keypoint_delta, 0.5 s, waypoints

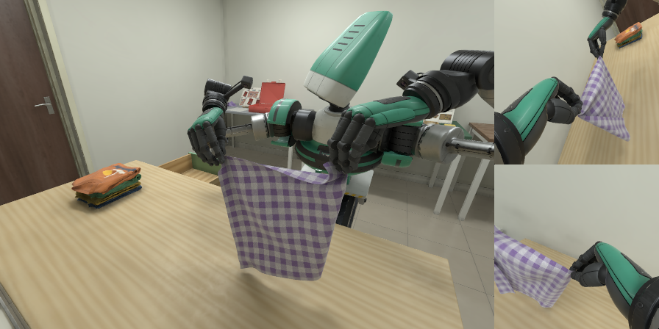R -64 189 497, 28 87 -40, -47 -24 -85, 0, tips 14 43 124, 21 52 126, 4 49 126, -13 47 122, -27 49 110. L 169 151 372, -32 95 0, 95 32 1, 0, tips 16 -49 120, 21 -56 125, 4 -55 125, -13 -51 121, -27 -53 109. Base. Camera 1286, 0 38 92, 100 1 0

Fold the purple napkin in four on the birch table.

R500479495482508504485506503t502515494i499490497m500496498r500500500l500500500 L505519502501500498501500496t501492497i499510496m500504498r500499500l500500500 B500500500
